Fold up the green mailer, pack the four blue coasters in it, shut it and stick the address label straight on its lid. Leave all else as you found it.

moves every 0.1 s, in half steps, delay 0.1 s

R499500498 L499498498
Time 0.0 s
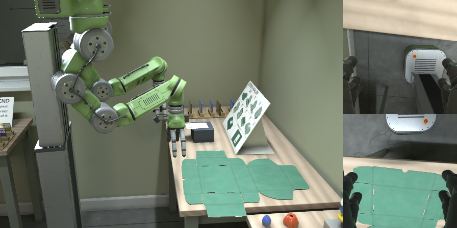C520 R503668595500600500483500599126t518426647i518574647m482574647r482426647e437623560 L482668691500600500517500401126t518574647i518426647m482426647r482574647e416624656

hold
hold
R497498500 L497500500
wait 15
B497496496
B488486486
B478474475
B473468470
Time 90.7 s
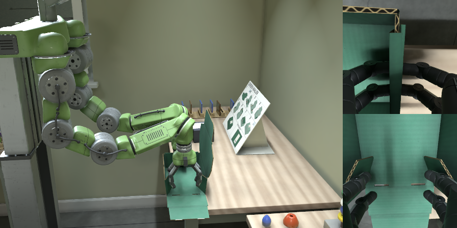C520 R512698577503600507600497507088t518446648i518550648m482551648r482450648e438647549 L508707629505600504493497600005t518506625i518484629m482483627r482505628e429654634

R498496510t500496500i500506500m500506500r500494500
R500470490t500497500i500505500r500496500
R500440477t500497500i500504499m500503500r500497500
R500424472
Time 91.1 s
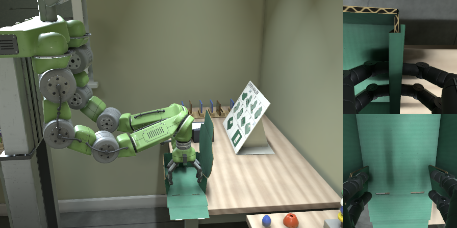C520 R512695579503600507600497507098t518442647i518556648m482558647r482443647e438645549 L508707629505600504493497600005t518505625i518484629m482483627r482505628e429654634

R501428473i500503499m500502499
R501454482t500498499i500503499m500502499r500498499
Rm500503499r500497499
Ri500502500m500502500
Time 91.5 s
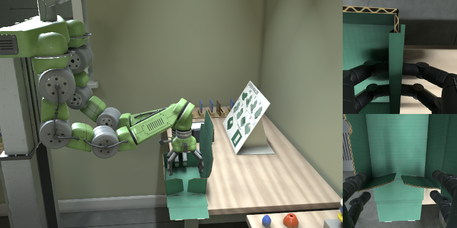C520 R512683574503600507600497507104t518440647i518560647m482559647r482441647e439641548 L508707629505600503493497600005t518505625i518484629m482483627r482505628e429654634

Rt500499500r500499500
hold
Lm500520485
Lr500477479
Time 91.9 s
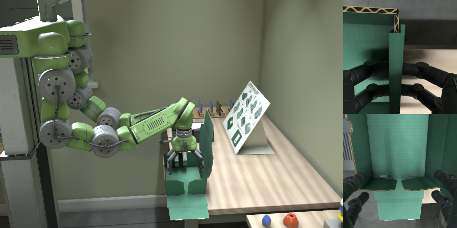C520 R512683574503600507600497507107t518439646i518561647m482561647r482439647e439641548 L508707629505600503493497600005t518505625i518484629m482483627r482505628e429654634

hold
R497500487500488497500t500506500i500496500m500496500r500504500e499514496 L499504498503500500500i500503500e502498499
R493502454500460490500t500511500i500490500m500490500r500510500e499512496 L501512494507502499500e503504495
R491506422499434486500t500512500i500488500m500488500r500512500 L501520492510502500500
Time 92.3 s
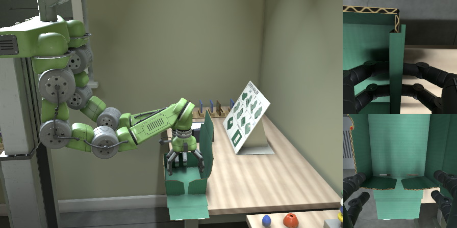C520 R512683571504600507598494519098t518444646i518558647m482558647r482443647e438643546 L508708629505600505493495600006t518505624i518484629m482483626r482505627e429653633

R490508408502422483500t500508500i500488500m500488500r500512500 L498526491511500501500m500519487
R487512408502422483500t500505500i500488497m500488497r500512496 L496534495510500502500i500504499
R485518415506428482500t500503500i500490495m500490495r500507498 L493538498510500502500t500499500i500510491m500517495r500480490
R480526418513438481500t500505500i500494497m500495497r500506496 L492540499508500504500t500499501i500510492m500516497r500480492
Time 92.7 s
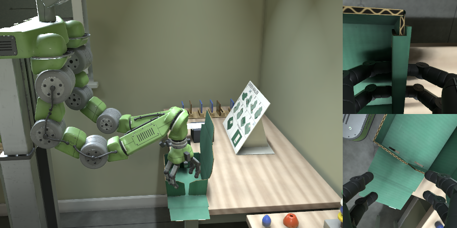C520 R509685553512598514574482565074t518453646i518542644m482542644r482458644e430650539 L509709628507599512493489599006t518505623i518483629m482482623r482505625e430654632

R473534422526454479500t500507496i500498497m500498497r500502497 Lr500480492
R466538422536468478500t500501500i500494498m500494498r500507498 Li500508497r500479489
R461542426542474479500t500500499i500500499m500499499r500500499 Li500507498m500515496r500479488
R459546430543474480500t500503500i500497500m500497500r500504500
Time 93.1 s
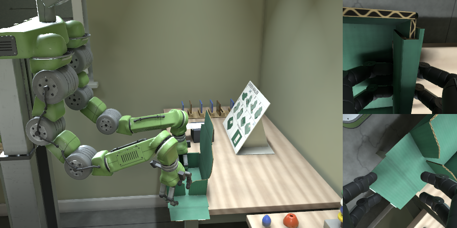C520 R504691539519591537552459575065t518457645i518538641m482538641r482462642e422655535 L509710628506599514493487599006t518506624i518484625m482484624r482505628e429654632

R458552436543474480500t500513497i500489498m500489498r500512497
R457556447541476477500t500503497i500502500m500502500r500498500
R455562464534480470500t500498499r500495500
R454566481529484463500t500495499
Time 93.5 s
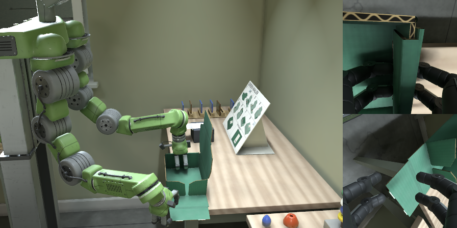C520 R494703527524569568527428564059t518462643i518536641m482536641r482464641e417659530 L509710628506599514493487599006t518506624i518484625m482484625r482506628e429654632

R451574496527486460500t500498499
R455576505522488464500
R470580511516490472500t500500499
R489582509511494481500
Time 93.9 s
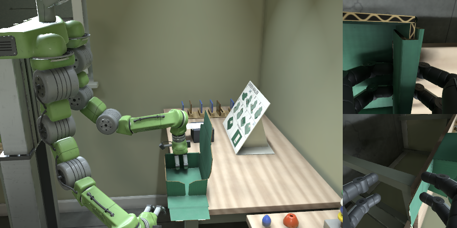C520 R485718527532549581502414551064t518460642i518540642m482540642r482460641e415664530 L509710628507599513493487599006t518506624i518484625m482484625r482505628e430654632

R506582508
R519574508
R534550511
R546524509
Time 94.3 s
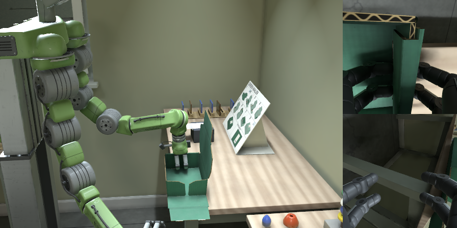C520 R488732528533545583498412548064t518460641i518540642m482540642r482460641e421665524 L509710628507599514493487599006t518506624i518484625m482484625r482505628e429654632

R554506510
R549500509
R529498507
hold
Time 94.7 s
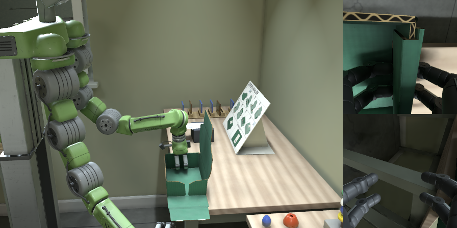C520 R497733530533546582499413549064t518460641i518540642m482540642r482460641e427663521 L509710628506599514493487599006t518506624i518484625m482484625r482505628e429654632

hold
R500466500500498500500
R503432497
R503414497500496500500
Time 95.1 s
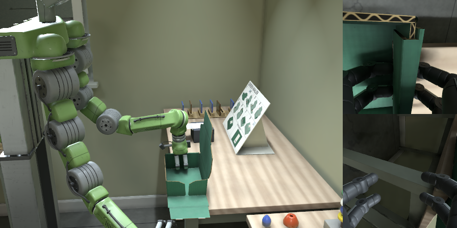C520 R497727529533546582498413550064t518460641i518540642m482540642r482460641e425663523 L509710628506599514493487599006t518506624i518484625m482484625r482506628e429654632

R501416504500494500500
R501418517500492500500
R503420529500488500500 Lt500497499
R503424539498486501500 Lr500479487
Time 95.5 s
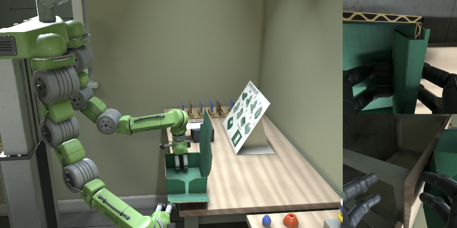C520 R497712531529547583497414550064t518460641i518540642m482539642r482460641e422662526 L509710628506599514493487599006t518507625i518484624m482484624r482506628e430654632

R505430545498482501500
R508442548498474504500m500501499
R512454547499464508500m500502499
R519462549500458510500
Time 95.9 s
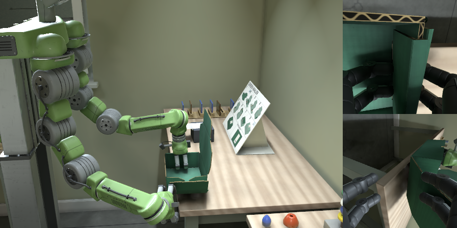C520 R498698541512549586490414551064t518460641i518540642m482539641r482460641e425658527 L509710628506599513493487599006t518507625i518484624m482484624r482506628e430654632

R522468552499460508500
R531476560496470508500
R540484565495482507500
R543488568494494505500m500502501
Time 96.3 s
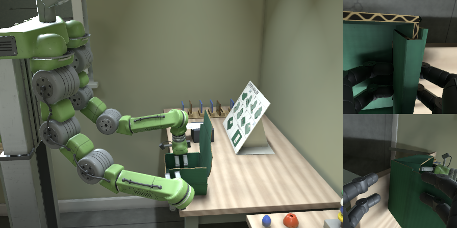C520 R502693551491551586484414549064t518460641i518540642m482539640r482460641e435654526 L509710628506599514493487599006t518507624i518484624m482484624r482506628e429654632

R538488562493502503500
R529488559490508500500m500502501
R523488556485512497500
R517494559477514498500
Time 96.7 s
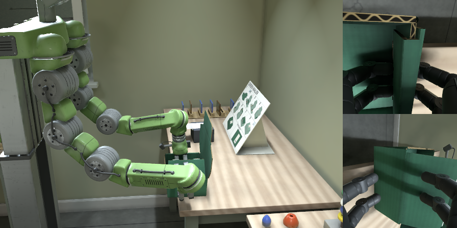C520 R510690564493557582486418556064t518460641i518540642m482539641r482460641e439653530 L509710628506599514493487599006t518507624i518484624m482484625r482506628e429654632

R514498558475516497500m500503501
R507500541480512498500m500501500
Rm500499500
Rr500501500
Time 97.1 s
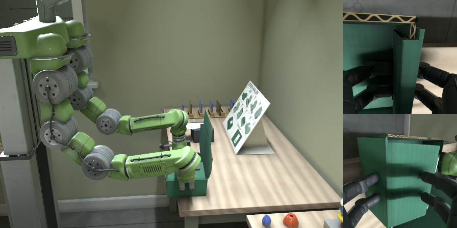C520 R512690571499567574490426567064t518459641i518539641m482541641r482458641e436655534 L509710628506599514493487599006t518507624i518484624m482484625r482506628e430654631

Ri500502500
R501502504497500500500r500502500
R500506510483502498500
R501512514468504498500r500502500
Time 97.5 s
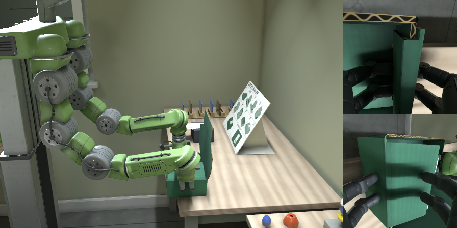C520 R512690572500570571490429570065t518460641i518540641m482541641r482459641e436655535 L509710628506599514493487599006t518507624i518484624m482484625r482506628e429654632

R501514517459506497500r500502500
R500518516456506497500i500500501r500502500
R499522514453504497500
R500524513455504498500
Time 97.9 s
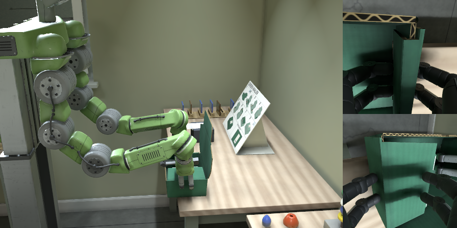C520 R512694574504588547492453588065t518460641i518541641m482540641r482460641e434655540 L509710628506599514493487599006t518507624i518484624m482484625r482506628e430654632

R502524509455504498500
R501524504458502498500i500496497m500497496r500501500
R501522502466502499500i500499500m500495493
R502516499474502500500i500499500m500495493r500499500
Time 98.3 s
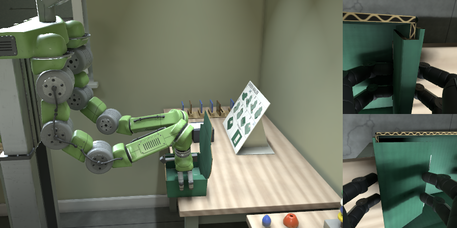C520 R512698574506598521493480598064t518460641i518540640m482537638r482461641e435654544 L509710628506599514493487599006t518507624i518484624m482484625r482505628e429654632

R503512495482502499500m500495493
R502510493483500501500m500495495
R502512493484500503500m500495497
R501510494486500501500m500496499
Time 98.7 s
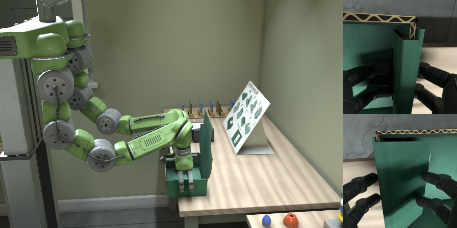C520 R512700572505599509494492599066t518460641i518542641m482531631r482460641e437653546 L509710628506599514493487599006t518507624i518484624m482484625r482506628e429654632

R502510496489500499500m500496499
R501510494492500499500t500501500i500498500m500499500r500501500
R501510494494500499500t500507497i500490499m500494498r500509499
R501510494494502499500m500494498
